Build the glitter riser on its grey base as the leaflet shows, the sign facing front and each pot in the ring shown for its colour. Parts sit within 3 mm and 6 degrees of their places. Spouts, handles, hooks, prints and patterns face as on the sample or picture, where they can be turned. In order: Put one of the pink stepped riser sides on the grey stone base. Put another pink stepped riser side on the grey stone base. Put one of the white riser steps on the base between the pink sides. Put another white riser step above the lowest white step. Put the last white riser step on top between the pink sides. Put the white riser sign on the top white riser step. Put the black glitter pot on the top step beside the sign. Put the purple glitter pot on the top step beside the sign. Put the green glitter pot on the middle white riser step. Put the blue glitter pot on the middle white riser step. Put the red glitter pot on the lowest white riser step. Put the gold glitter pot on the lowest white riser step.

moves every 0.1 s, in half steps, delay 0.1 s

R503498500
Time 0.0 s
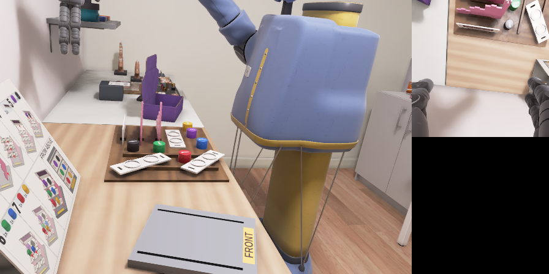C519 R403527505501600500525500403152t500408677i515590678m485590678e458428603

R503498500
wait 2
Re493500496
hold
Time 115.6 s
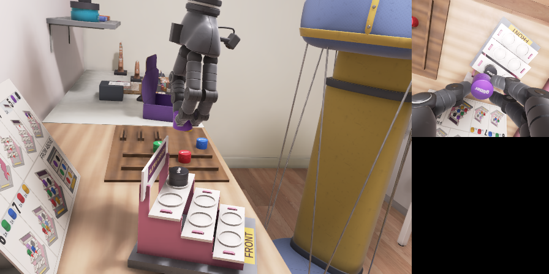C519 R494541397490600500539504408029t500474676i515526678m485526678e469413493

R501528405497526503500
R501556432497520503500
R500572457497512503500
R500582482499506502500
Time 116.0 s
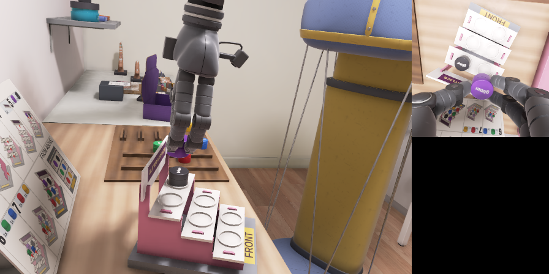C519 R494549378489599502521504402029t500474676i515526678m485526678e481419476

R502578494499502502500e518554479
R502560501e512542486
R504538501
R503516503
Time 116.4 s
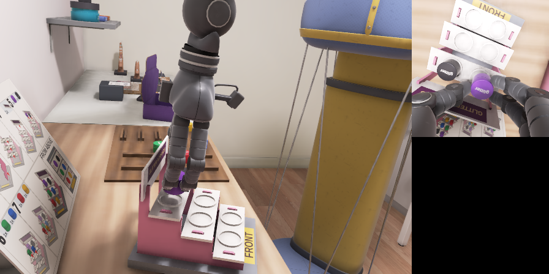C519 R493563376489599502520504402029t500474676i515526678m485526678e485429471

hold
hold
hold
R499504504
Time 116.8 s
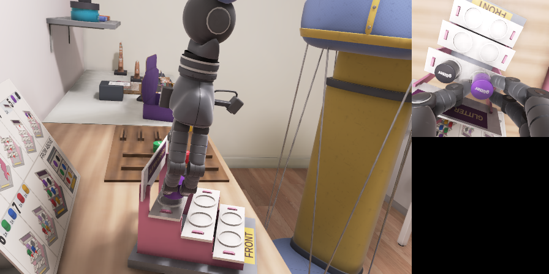C519 R493565377489599502520504402029t500474676i515526678m485526678e485431471

R495510509
R496512507
R500510503
R503508500
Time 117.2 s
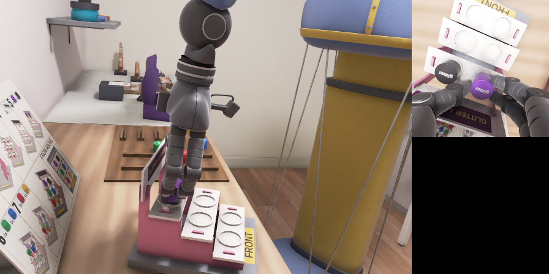C519 R492567378489599502520504402029t500474676i515526678m485526678e484432472

R504506501
hold
hold
hold
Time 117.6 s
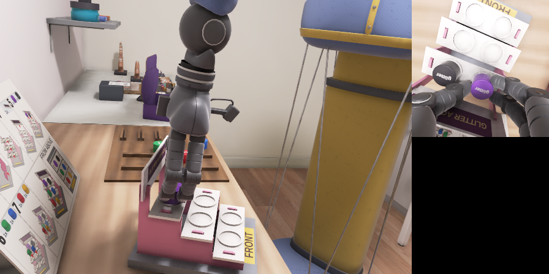C519 R492569378489599502520504402029t500474676i515526678m485526678e484434472

Rt500504499i500496499m500496499
Rt500501500i500499500m500499500
Rt500499500i500502500m500502500
Rt500497500i500503500m500503500
hold
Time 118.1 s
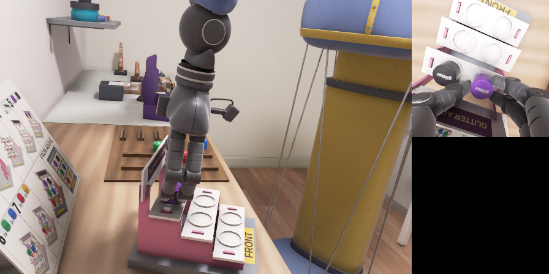C519 R492569378489599502520504402032t500473677i515527678m485527678e484434472

hold
Rm500501500
Rt500499500
R503488500
R503474500t500499500
R502450501t500497500i500503500m500503500
